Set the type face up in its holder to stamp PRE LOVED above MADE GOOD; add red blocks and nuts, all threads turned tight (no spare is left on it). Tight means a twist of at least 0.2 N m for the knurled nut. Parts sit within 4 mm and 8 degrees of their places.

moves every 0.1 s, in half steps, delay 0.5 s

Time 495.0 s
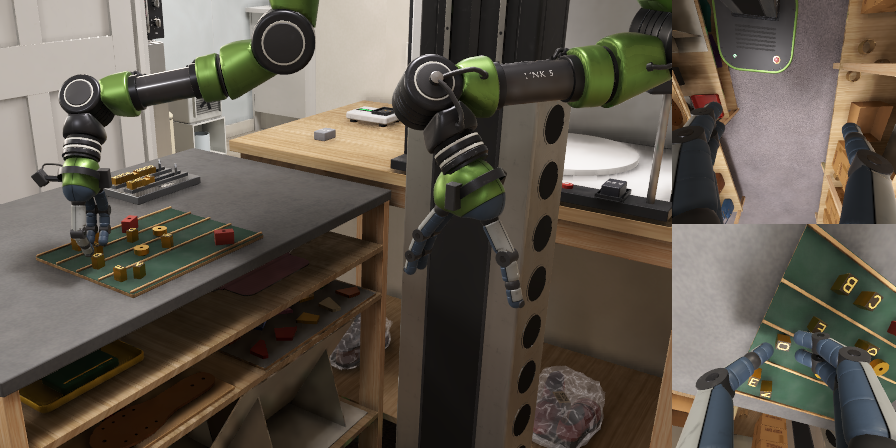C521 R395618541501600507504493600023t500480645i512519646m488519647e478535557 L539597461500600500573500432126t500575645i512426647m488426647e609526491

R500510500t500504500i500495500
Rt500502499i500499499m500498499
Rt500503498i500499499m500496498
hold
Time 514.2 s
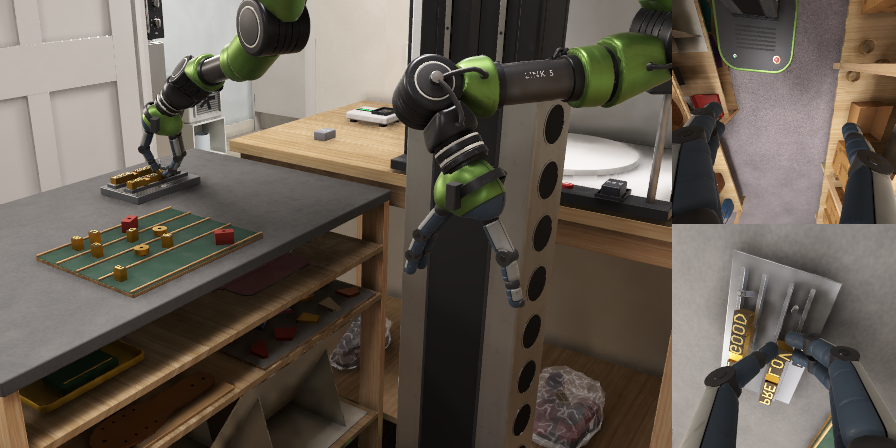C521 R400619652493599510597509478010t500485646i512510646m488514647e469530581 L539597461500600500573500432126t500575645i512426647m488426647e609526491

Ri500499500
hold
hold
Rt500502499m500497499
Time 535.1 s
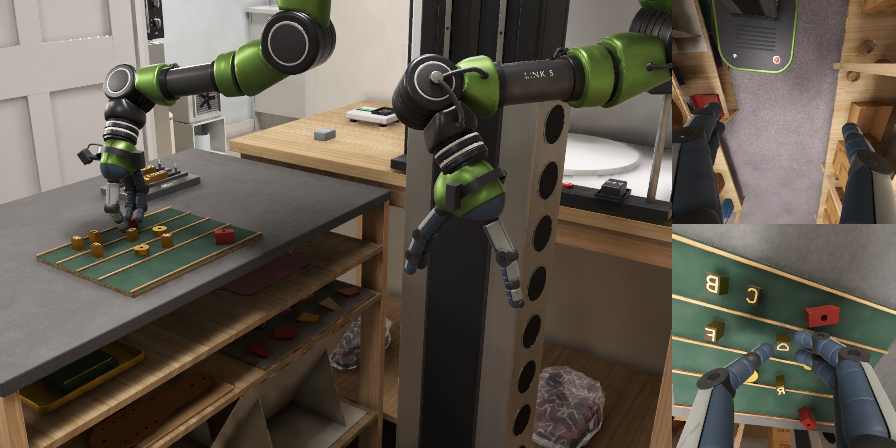C521 R402619571501600506523494597023t500480646i512519646m488519647e483535559 L539597461500600500573500432126t500575645i512426647m488426647e609526491

Rt500504498m500496498
R502500500t500505498i500497499
Rt500503499m500495499
hold
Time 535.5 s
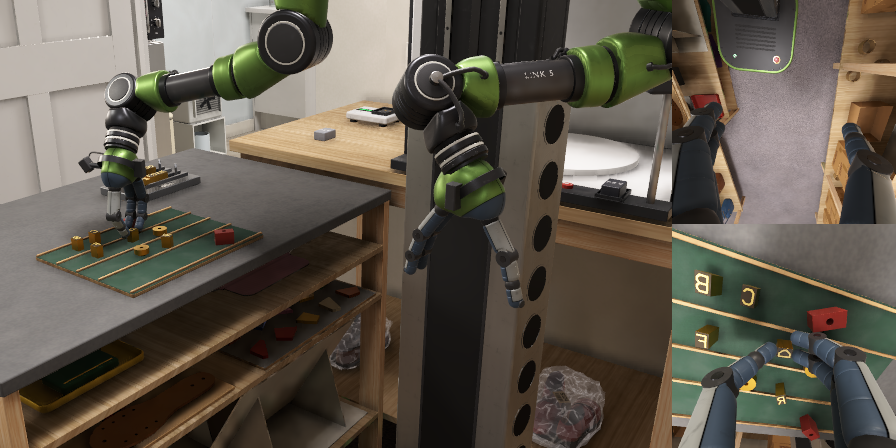C521 R402623571501600506523494597014t500484646i512515647m488515647e482535559 L539597461500600500573500432126t500575645i512426647m488426647e609526491

hold
R502488500
R502476500
R500458502500502500500
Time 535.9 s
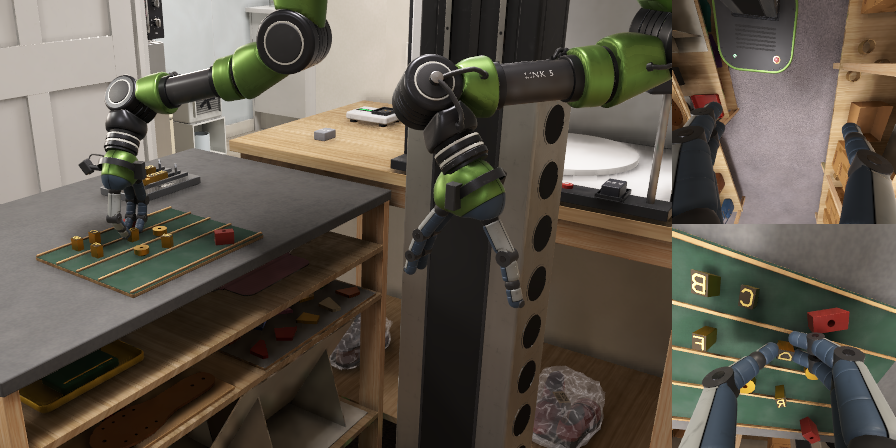C521 R402623571501600506523494597011t500486645i512512645m488515647e482535559 L539597461500600500573500432126t500575645i512426647m488426647e609526491

R502446504
R500438518498510500500
R503440534498520500500
R504452564496536502500
R502470590494552504500
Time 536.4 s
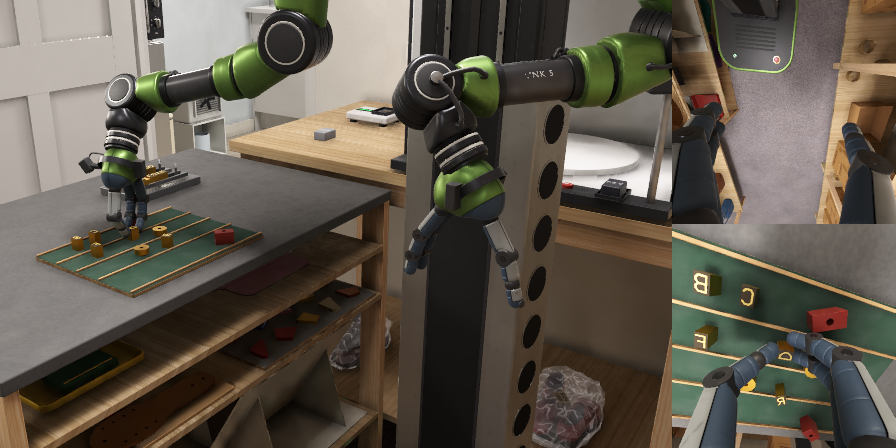C521 R402621571501600506523494597011t500486645i512512645m488515647e483535559 L539597461500600500573500432126t500575645i512426647m488426647e609526491

R503484620492566506500
R504494640492578508500
R506498652494586510500
R506500656494590510500
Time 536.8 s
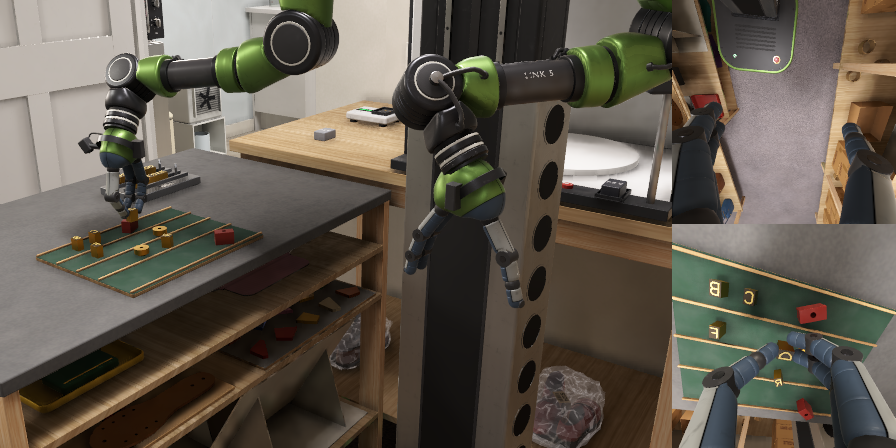C521 R402611574501600505530495595011t500486645i512512645m488515647e485536558 L539597461500600500573500432126t500575645i512426647m488426647e609526491

R506500658496590512500
R506498658498590512500
R506498658502590512500
R506498656502590512500
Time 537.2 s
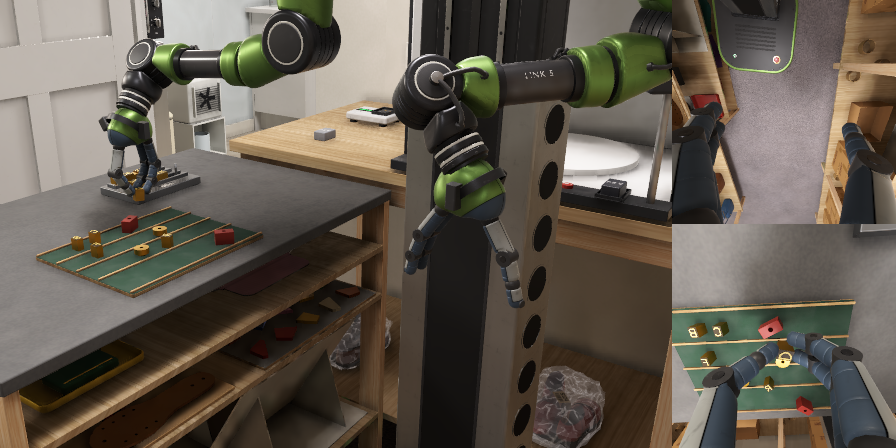C521 R403608594499600500564501577011t500486645i512512645m488515647e484535560 L539597461500600500573500432126t500575645i512426647m488426647e609526491

R504498650504586512500
R504500640506582512500
R503500620506570510500
R503504596506556508500
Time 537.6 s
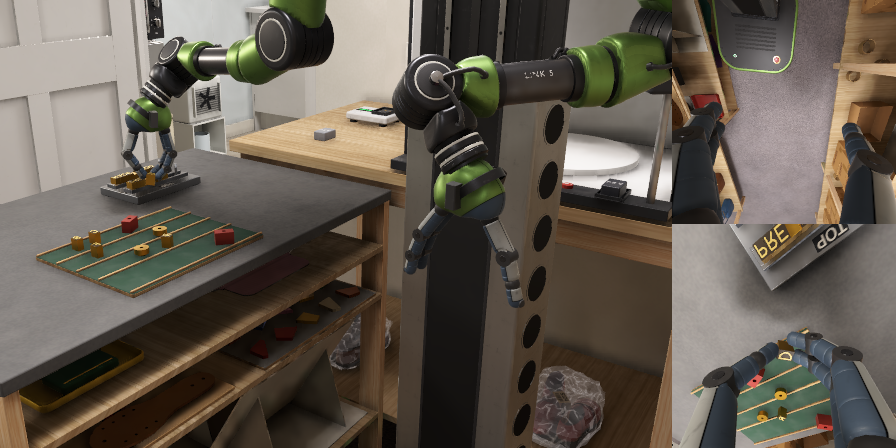C521 R403608624491600500596508528011t500486645i512512645m488515647e480535566 L539597461500600500573500432126t500575645i512426647m488426647e609526491

R502514564504538506500
R501524538504524502500t500502500m500494498
R500526518
R500520506
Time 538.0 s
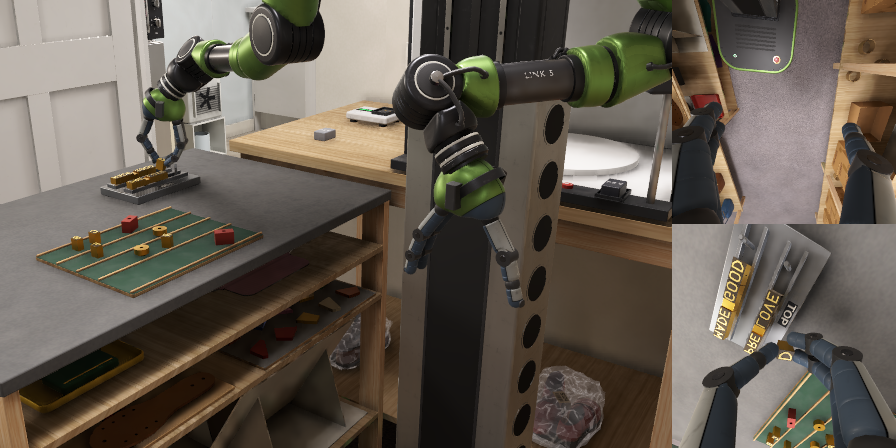C521 R404609648486599507597515481011t500486645i512512645m488515647e476534573 L539597462500600500573500432126t500575645i512426647m488426647e609526491

hold
R500504498
Rt500504499
hold
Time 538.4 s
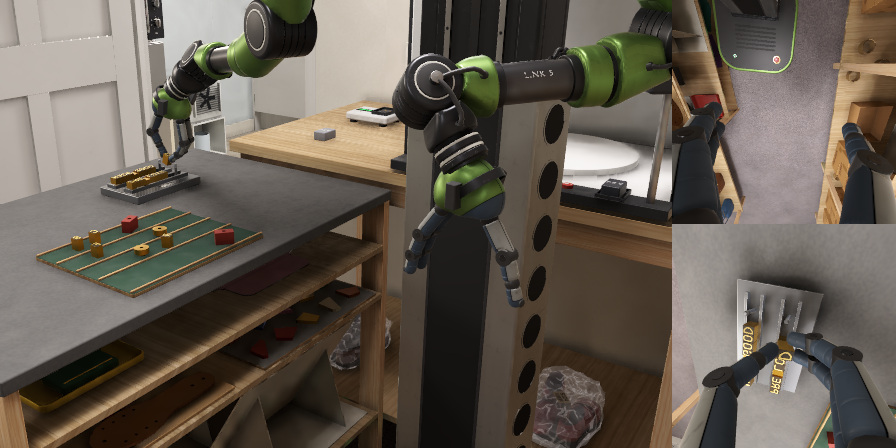C521 R404612658486598511592517464011t500485645i512512645m488515647e474532577 L539597462500600500573500432126t500575645i512426647m488426647e609526491

hold
hold
hold
R500496500502486500500
